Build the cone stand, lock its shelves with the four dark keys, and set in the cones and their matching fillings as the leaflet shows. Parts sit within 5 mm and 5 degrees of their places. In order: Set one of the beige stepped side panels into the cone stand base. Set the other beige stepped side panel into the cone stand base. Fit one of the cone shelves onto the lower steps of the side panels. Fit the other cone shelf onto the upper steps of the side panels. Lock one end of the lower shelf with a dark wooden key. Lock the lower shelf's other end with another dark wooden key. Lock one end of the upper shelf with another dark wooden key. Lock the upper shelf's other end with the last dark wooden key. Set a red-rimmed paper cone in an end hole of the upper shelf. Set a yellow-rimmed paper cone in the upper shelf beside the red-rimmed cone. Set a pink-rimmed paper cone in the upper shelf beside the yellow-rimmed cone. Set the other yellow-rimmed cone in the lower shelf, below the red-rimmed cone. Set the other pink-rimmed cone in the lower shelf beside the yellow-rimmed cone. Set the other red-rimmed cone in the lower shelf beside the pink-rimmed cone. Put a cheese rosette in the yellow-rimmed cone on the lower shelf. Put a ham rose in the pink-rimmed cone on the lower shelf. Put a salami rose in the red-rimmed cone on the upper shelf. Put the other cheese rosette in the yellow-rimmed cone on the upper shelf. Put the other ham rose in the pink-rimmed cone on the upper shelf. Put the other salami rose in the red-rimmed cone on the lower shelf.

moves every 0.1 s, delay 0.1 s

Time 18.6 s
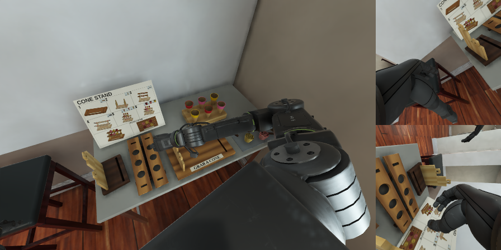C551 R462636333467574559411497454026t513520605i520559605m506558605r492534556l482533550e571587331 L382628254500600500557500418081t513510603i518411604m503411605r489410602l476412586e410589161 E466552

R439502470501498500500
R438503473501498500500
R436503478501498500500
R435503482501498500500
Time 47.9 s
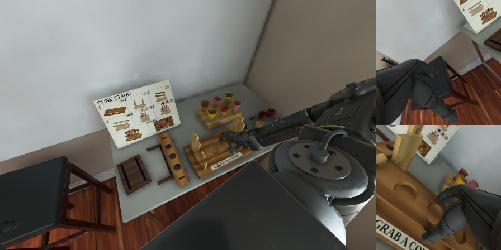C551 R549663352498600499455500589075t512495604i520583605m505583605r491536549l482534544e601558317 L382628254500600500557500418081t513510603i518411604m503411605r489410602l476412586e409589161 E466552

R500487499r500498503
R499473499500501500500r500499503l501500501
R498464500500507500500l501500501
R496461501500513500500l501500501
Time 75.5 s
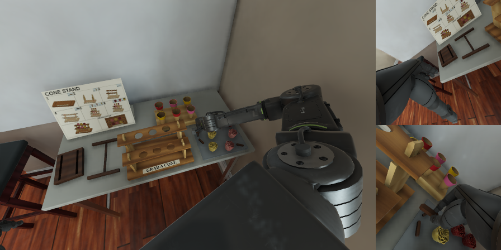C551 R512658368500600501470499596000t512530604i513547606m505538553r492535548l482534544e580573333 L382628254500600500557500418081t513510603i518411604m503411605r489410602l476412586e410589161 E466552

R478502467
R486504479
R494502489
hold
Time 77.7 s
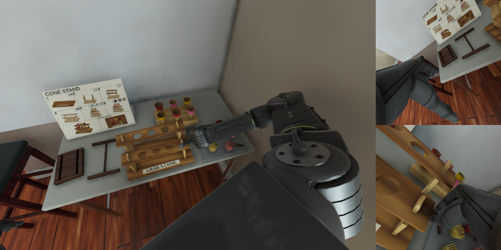C551 R503660358495600504474495597000t515530605i513547606m505538553r492536547l481535543e577578332 L382628254500600500557500418081t513510603i518411604m503411605r489410602l476412586e410589161 E466552

hold
Rt500513495
hold
R502500499
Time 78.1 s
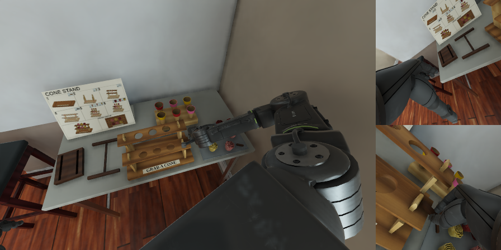C551 R504659358495600504474495597000t515530604i513547606m505538553r492536547l481535543e577578332 L382628254500600500557500418081t513510603i518411604m503411605r489410602l476412586e410589161 E466552

R508500501
R513500503
R512499503t499512496
R507499501
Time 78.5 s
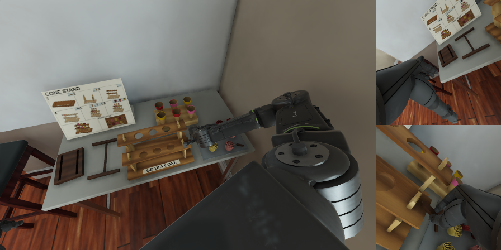C551 R506660358496600504474495597000t515530604i513547606m505538553r492536547l481535543e580577331 L382628254500600500557500418081t513510603i518411604m503411605r489410602l476412586e410589161 E466552

hold
hold
hold
R500500498507502500500
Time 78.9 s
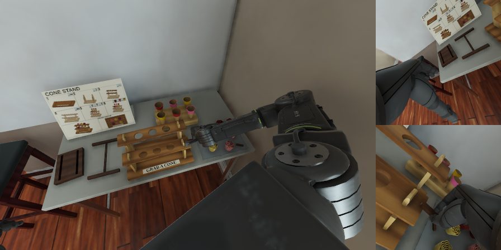C551 R507659359495600504474495597000t514530604i513547606m505538553r492536547l481535543e580577331 L382628254500600500557500418081t513510603i518411604m503411605r489410602l476412586e410589161 E466552

R500500497514503500500
R499500496519504500500e490515499
R498501495520504501500
R497501496521505501500
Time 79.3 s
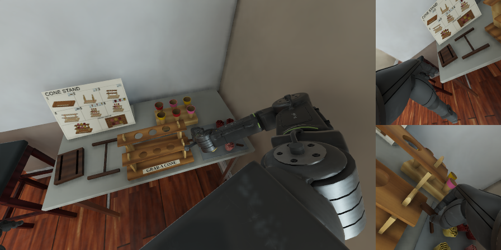C551 R507660359496597522478477595000t513530604i513547606m505538553r492536547l481535543e578581331 L382628254500600500557500418081t513510603i518411604m503411605r489410602l476412586e410589161 E466552

R496501495521504501500
R495500495520504501500e499539476
R496500496518504501500e508550458
R501502496518505500500e512554446
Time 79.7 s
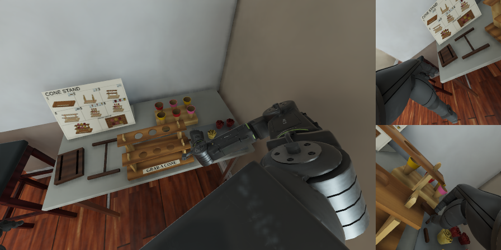C551 R505660358496590544483456588000t513530604i513547606m505538553r492536547l481535543e576593324 L382628254500600500557500418081t513510603i518411604m503411605r489410602l476412586e410589161 E466552

R503502497520505500500e506549446
R503502497521506500500e498543450
R501502497521506500500e492538454
R500503497521505500500e488534458
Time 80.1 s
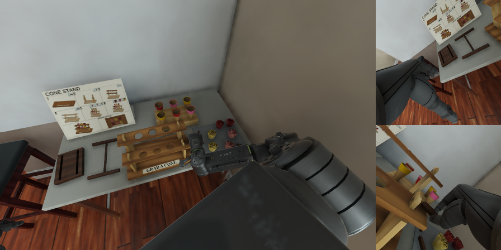C551 R505660358499579561488439578000t513530604i513547606m505538553r492536547l481535543e577608308 L382628254500600500557500418081t513510603i518411604m503411605r489410602l476412586e409589161 E466552

R499503497521505500500e484530461
R500503497517504500500e486522470
R500502498510502500500
hold
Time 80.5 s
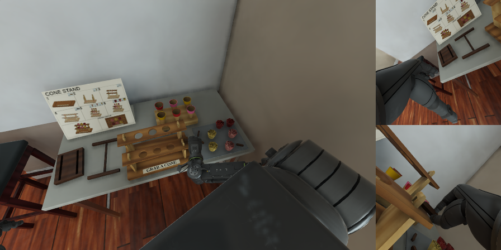C551 R505660357503563578492422563000t513530604i513547606m505538553r492536547l481535543e572616297 L382628254500600500557500418081t513510603i518411604m503411605r489410602l476412586e410589161 E466552

hold
hold
hold
hold
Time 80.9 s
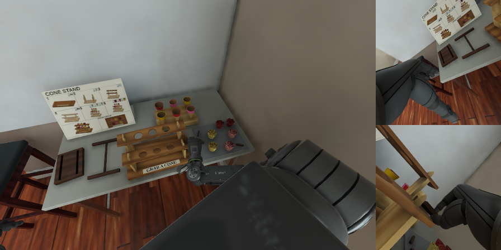C551 R505660357503562578492422562000t513530604i513547606m505538553r492536547l481535543e572616297 L382628254500600500557500418081t513510603i518411604m503411605r489410602l476412586e410589161 E466552

R499500499499499496500e500502494
R498500499499498492500e500503491
R498500499499498492500
R498500499
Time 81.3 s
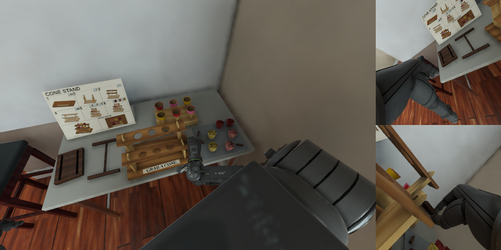C551 R504660357505563578486423563000t514530604i513548606m505538553r492536547l481535543e572617295 L382628254500600500557500418081t513510603i518411604m503411605r489410602l476412586e410589161 E466552

R494500498e496504495
R490500496e492507492
R491500497e493506493
R494501497
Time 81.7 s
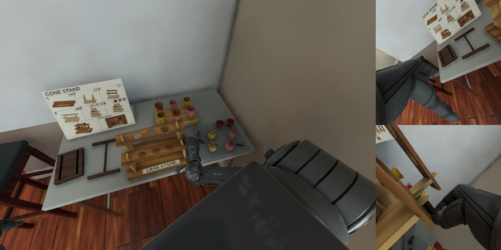C551 R502660357506563578485424563000t511531604i513548606m505538553r492536547l481535543e570619293 L382628254500600500557500418081t513510603i518411604m503411605r489410602l476412586e409589161 E466552

hold
hold
hold
R507501502t506509497i503485494e504499495
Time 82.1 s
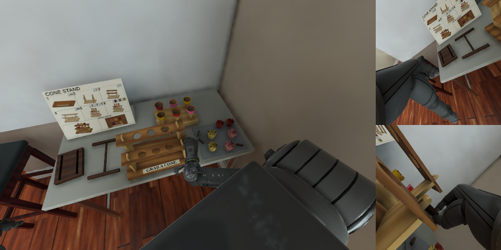C551 R501660356506563578485424563000t509532604i513548606m505538553r492536547l481535543e570619292 L382628254500600500557500418081t513510603i518411604m503411605r489410602l476412586e409589161 E466552

R513501503e508499491
R513501503e508499491
R508501502500500500500
hold
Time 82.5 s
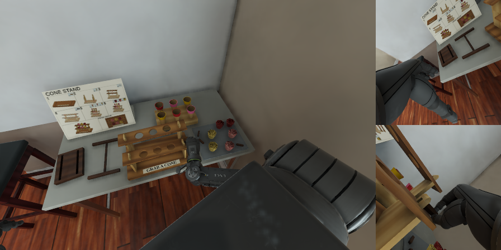C551 R504660357506563578485424563000t513530604i515548606m505538553r492536547l481535543e572619290 L382628254500600500557500418081t513510603i518411604m503411605r489410602l476412586e410589161 E466552

hold
hold
hold
hold
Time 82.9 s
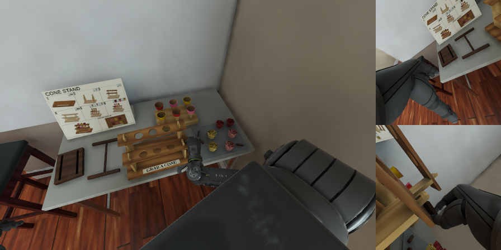C551 R504660357506563578485424563000t513530604i515548606m505538553r492536547l481535543e572619290 L382628254500600500557500418081t513510603i518411604m503411605r489410602l476412586e410589161 E466552

R502501501
hold
hold
hold
